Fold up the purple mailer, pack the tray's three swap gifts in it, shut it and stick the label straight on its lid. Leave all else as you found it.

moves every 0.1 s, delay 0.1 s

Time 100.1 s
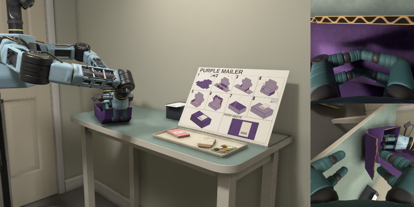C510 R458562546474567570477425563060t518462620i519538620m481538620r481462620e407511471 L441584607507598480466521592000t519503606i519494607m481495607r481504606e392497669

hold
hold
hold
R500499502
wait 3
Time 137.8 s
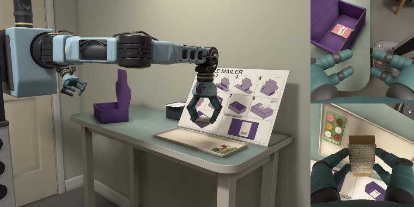C510 R542555497501600500409501540047t519469631i519531631m481531631r481468631e486498445 L399552612554567448431500428030t519523609i519477609m481477609r481523609e300500613

R443485537500510501500
R439493540500510501500
R437497541500511501500
R436498542500511501500
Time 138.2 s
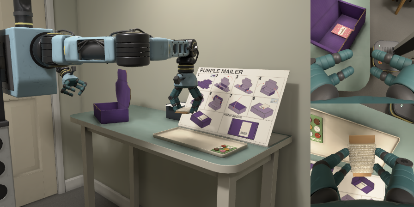C510 R527551508501600500413501549047t519469631i519531631m481531631r481468631e486498443 L399552612554567448431500428030t519523609i519477609m481477609r481523609e300500613

R436498542501511501500e508499515
R436498543501510501500e508499520
R436499542501510501500e511498525
R436499542501510502500e511498530
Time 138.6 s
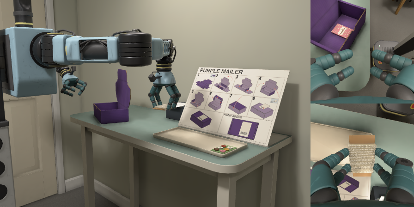C510 R505550523501600500420501560047t519469631i519531631m481531631r481468631e488498448 L399552612554567448431500428030t519523609i519477609m481477609r481523609e300500613

R436499542501511502500
R436498542501511502500
R436499542500511501500
R436499542500510501500
